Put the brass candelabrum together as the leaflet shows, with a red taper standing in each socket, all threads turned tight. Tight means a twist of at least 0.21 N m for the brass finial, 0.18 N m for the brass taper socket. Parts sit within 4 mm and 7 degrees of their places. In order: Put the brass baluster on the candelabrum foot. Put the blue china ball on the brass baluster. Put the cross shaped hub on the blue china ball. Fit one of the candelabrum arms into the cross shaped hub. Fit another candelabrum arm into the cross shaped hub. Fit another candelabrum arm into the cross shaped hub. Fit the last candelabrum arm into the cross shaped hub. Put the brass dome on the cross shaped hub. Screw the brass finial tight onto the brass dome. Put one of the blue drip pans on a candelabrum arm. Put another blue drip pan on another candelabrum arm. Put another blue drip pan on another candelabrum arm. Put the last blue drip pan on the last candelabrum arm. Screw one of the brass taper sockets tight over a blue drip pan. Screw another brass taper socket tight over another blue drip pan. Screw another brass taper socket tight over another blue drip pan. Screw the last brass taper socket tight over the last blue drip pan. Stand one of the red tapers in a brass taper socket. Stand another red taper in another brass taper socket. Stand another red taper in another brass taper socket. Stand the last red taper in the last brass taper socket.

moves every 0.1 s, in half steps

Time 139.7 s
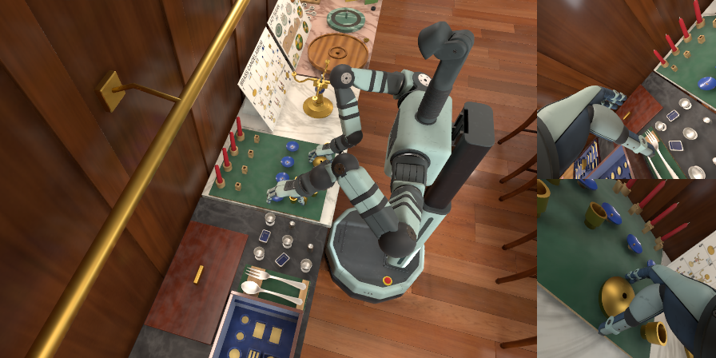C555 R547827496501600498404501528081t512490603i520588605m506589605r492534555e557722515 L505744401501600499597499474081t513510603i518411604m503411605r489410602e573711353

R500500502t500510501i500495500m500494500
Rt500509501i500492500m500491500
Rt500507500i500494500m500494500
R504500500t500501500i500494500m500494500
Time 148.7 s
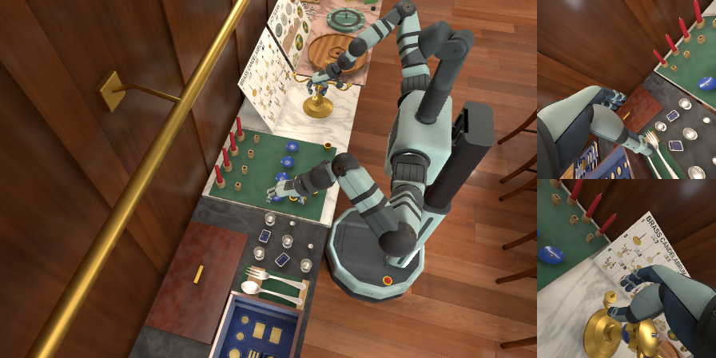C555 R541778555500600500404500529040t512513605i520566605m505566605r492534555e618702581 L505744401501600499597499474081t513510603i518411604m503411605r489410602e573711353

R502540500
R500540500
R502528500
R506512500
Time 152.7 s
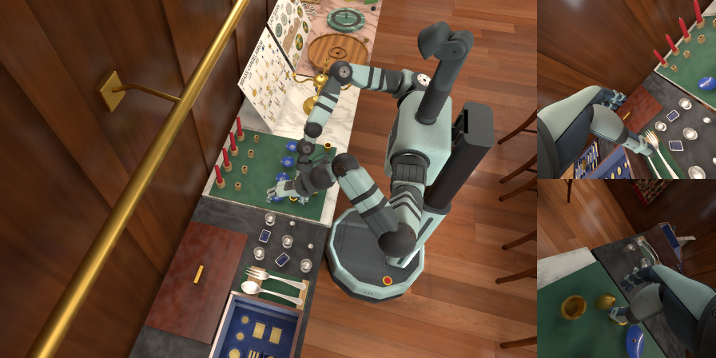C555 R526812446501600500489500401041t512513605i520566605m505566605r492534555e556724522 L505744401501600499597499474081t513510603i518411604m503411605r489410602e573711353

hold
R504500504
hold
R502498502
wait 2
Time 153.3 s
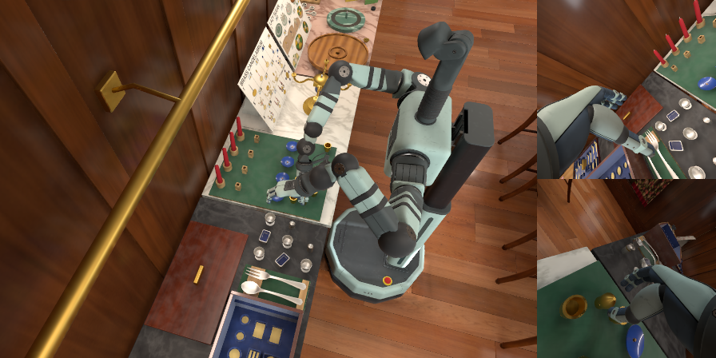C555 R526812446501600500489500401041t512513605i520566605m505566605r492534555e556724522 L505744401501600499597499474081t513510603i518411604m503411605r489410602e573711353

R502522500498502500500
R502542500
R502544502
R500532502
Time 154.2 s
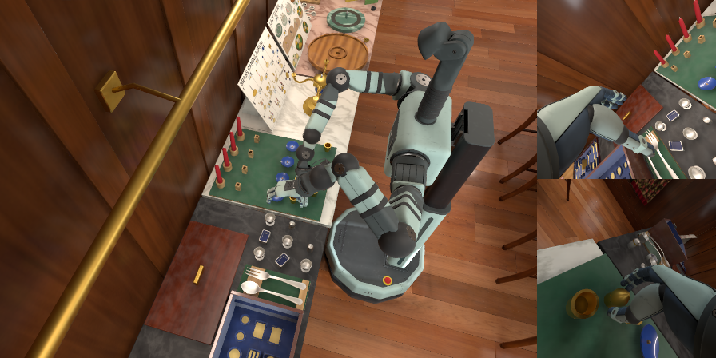C555 R526821446501600499488499401041t512513605i520566605m505566605r492534555e555730521 L505744401501600499597499474081t513510603i518411604m503411605r489410602e573711353

R502502500t500506500i500495500m500495500
R502502502i500495500m500495500
Rt500505500i500495500m500495500
Rt500505500i500495500m500495500
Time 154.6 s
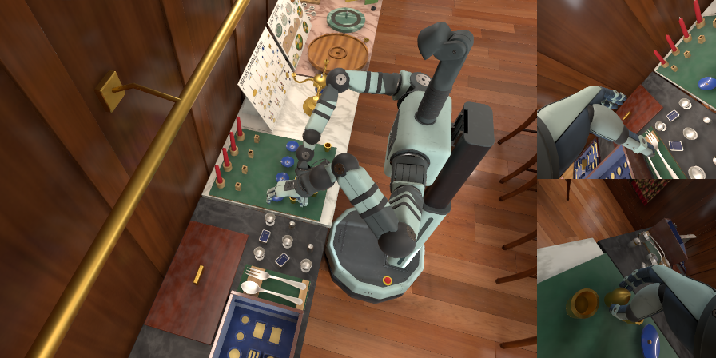C555 R526822446501600499488499401031t512518605i520561605m505561605r492534555e555731521 L505744401501600499597499474081t513510603i518411604m503411605r489410602e573711353

Rt500505500i500495500m500495500
Rt500500499i500495500m500495500
Rt500502500i500499500m500499500
Rt501508498i499497499m500498499r500500499
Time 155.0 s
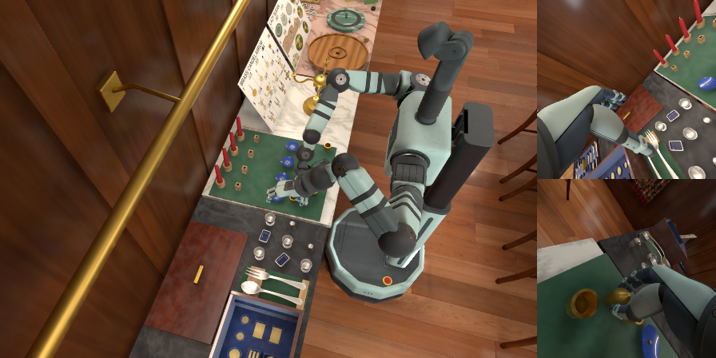C555 R526822446501600499488499401026t512518605i520557606m505557606r492534555e555731521 L505744401501600499597499474081t513510603i518411604m503411605r489410602e573711353

Rt501514497i499496498m500497498r500500498
Rt501516496i499494498m500495497r500500497
Rt501514497m500494498
R502496500i499493499r500500498
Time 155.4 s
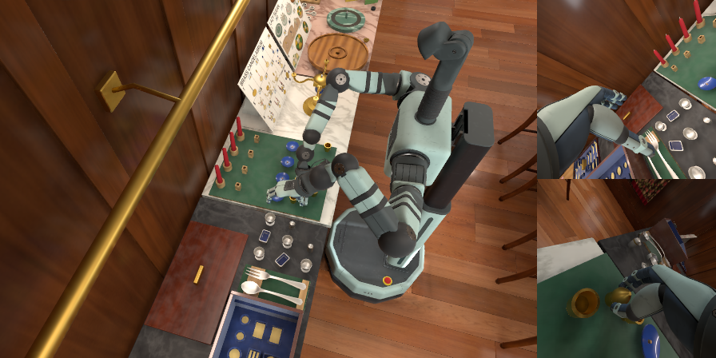C555 R526822446501600499488499401024t512521604i520558605m505557605r492534553e555731521 L505744401501600499597499474081t513510603i518411604m503411605r489410602e573711353

R504480500r500500498e500496504
R504460506500496500500r500500498
R506430524500478500500
R510406546500458500500r500500498
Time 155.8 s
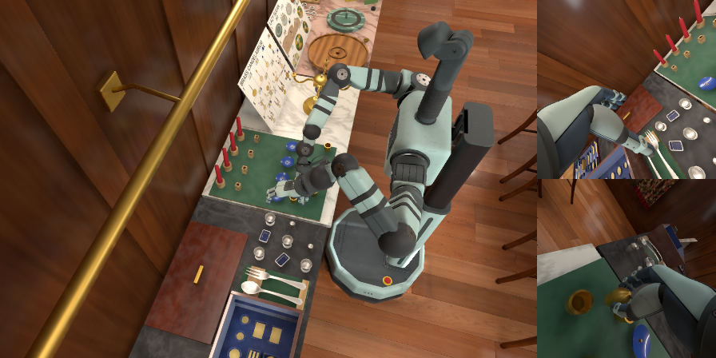C555 R526814448501600499496499400024t512521605i520558606m505557605r492534550e556725524 L505745401501600500597499474081t513510603i518411604m503411605r489410602e573711353

R515402572500438500500
R519412592500422500500
R521424604500414498500r500501498
R523432610500412498500
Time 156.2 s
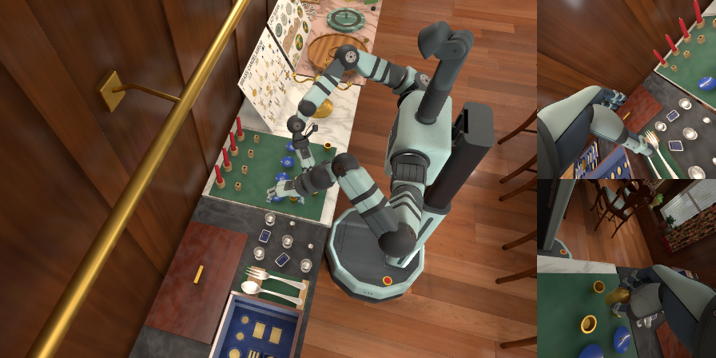C555 R529795467500600500548499412024t512521605i520558606m505557605r492534549e561710529 L505744401501600499597499474081t513510603i518411604m503411605r489410602e573711353

R523440614500416500500
R523446618500418500500
R523452622502424498500r500501499
R525456624502430498500
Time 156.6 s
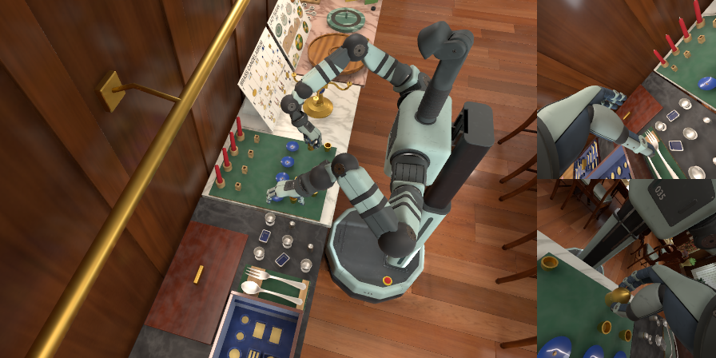C555 R533784492500600500589500455024t512521605i520558606m505557605r492535547e567699527 L505744401501600499597499474081t513510603i518411604m503411605r489410602e573711353

R525460624502436500500
R525464624502444500500
R525466626500454498500
R525468628500464498500e510490474
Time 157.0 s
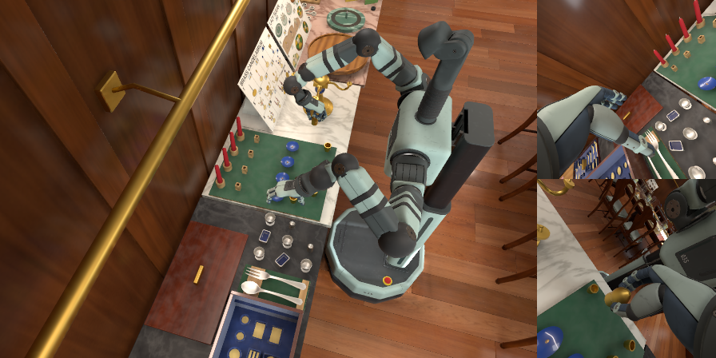C555 R537776519501600500600499495024t512521605i520558606m505557605r492536547e574690520 L505744401501600500597499474081t513510603i518411604m503411605r489410602e573711353

R525472628502478500500e498502490
R525474628502488500500e490512510
R525478628e484520532
R527482626e484524552
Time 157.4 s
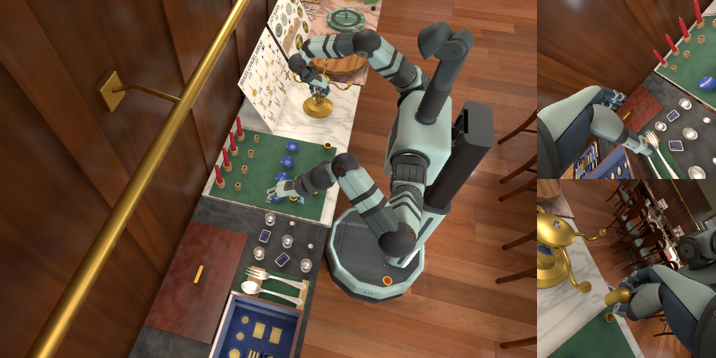C555 R541770547501600500600499506024t512521605i520558606m505557605r492536547e572692522 L505744401501600499597499474081t513510603i518411604m503411605r489410602e573711353

R527484626e488526562
R527488626
R527496620
R523504608
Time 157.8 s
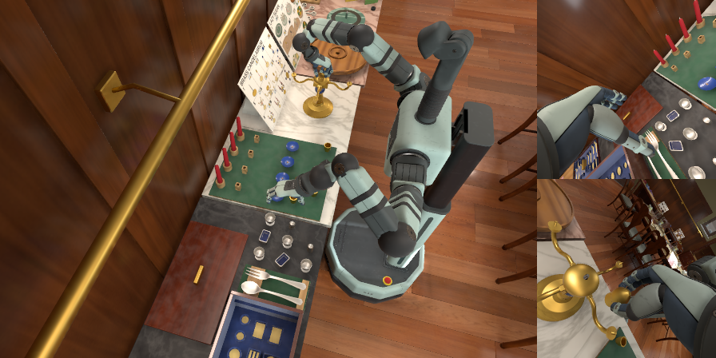C555 R546768574501600500600499506024t512521605i520558606m505557605r492536547e571697536 L505744401501600499597499474081t513510603i518411604m503411605r489410602e573712353

R517512580
R512516548e496530540
R506510518
R504502504
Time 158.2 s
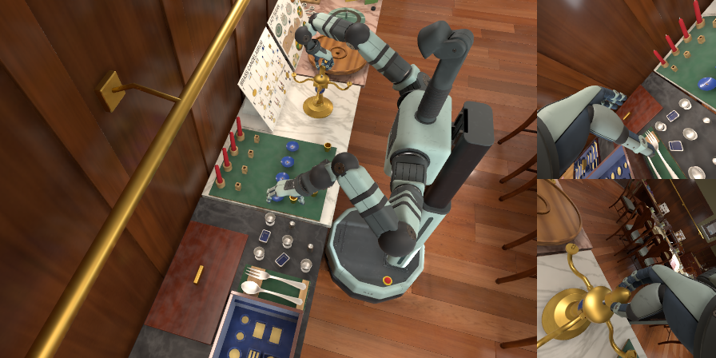C555 R548771586501600500600499506024t512521605i520558606m505557605r492536547e571702545 L505744401501600499597499474081t513510603i518411604m503411605r489410602e573711353

hold
hold
hold
hold
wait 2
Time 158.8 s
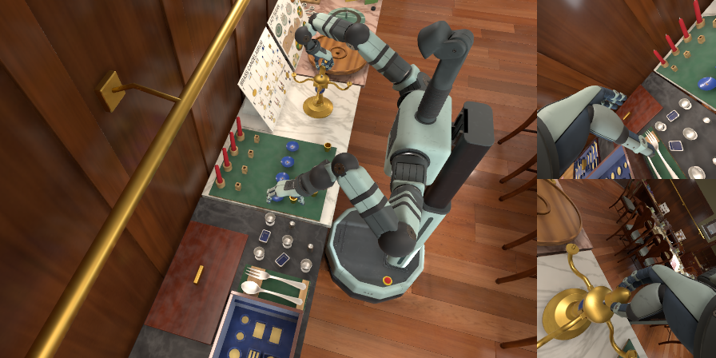C555 R548771586501600500600499506024t512521605i520558606m505557605r492536547e571702545 L505744401501600499597499474081t513510603i518411604m503411605r489410602e573711353

R504500498
hold
hold
hold
R504504498
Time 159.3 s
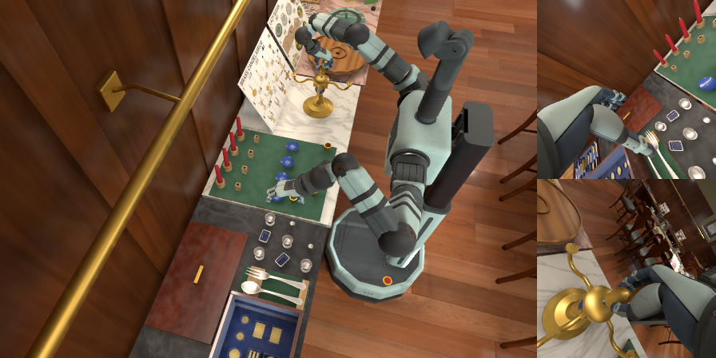C555 R548771586501600500600499506024t512521605i520558606m505557605r492536547e571702545 L505744401501600499597499474081t513510603i518411604m503411605r489410602e573711353

R504510498502500502500
R502514500
R502514500
R504512500
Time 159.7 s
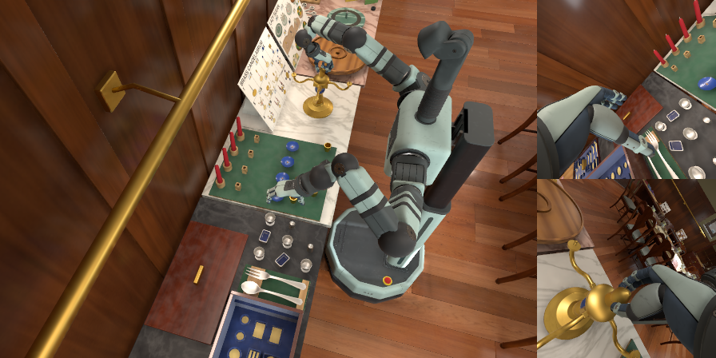C555 R548774585500600501600500506024t512521605i520558606m505557605r492536547e569704543 L505744401501600499597499474081t513510603i518411604m503411605r489410602e573711353

R504510500
R504506500
hold
hold
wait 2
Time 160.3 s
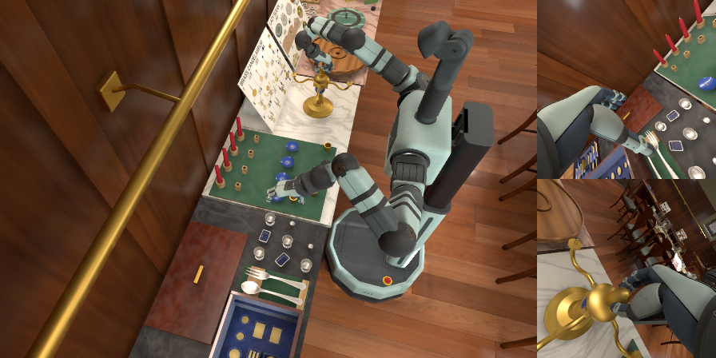C555 R548775586500600501600500506024t512521605i520558606m505557605r492536547e568705543 L505744401501600499597499474081t513510603i518411604m503411605r489410602e573711353

R504502500500528500500t502519495i499490497m499491497
R502502500500558502500t503522493i499488496m499490496
R504502502500582502500t503523492i499487496m499489496
R504500502500600500500m500489496
